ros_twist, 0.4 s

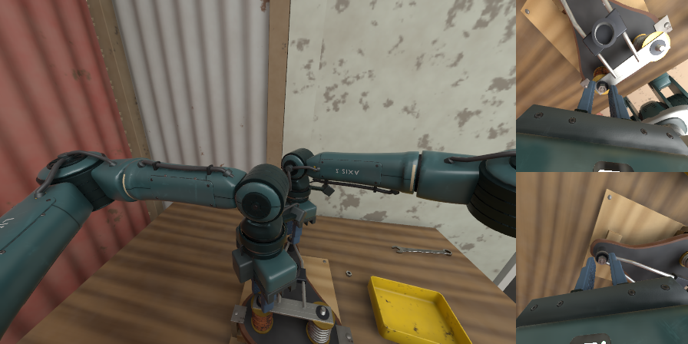R 513 -5 117, 1 -1 -100, -83 -55 0, 25. L 324 47 144, 0 0 -100, -78 -62 0, 25. Base. Camera 120 17 469, 90 17 -40, 18 -98 0

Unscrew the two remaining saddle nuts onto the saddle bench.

right_twist: {linear: {x: -0.001, y: 0.000, z: 0.002}, angular: {x: 0.00, y: 0.00, z: -0.13}}
right_gripper: {position: 0.000}
left_twist: {linear: {x: 0.000, y: 0.001, z: -0.001}, angular: {x: 0.00, y: -0.01, z: -0.12}}
left_gripper: {position: 0.000}
cmd_vel: {linear: {x: 0.000, y: 0.000}, angular: {z: 0.000}}
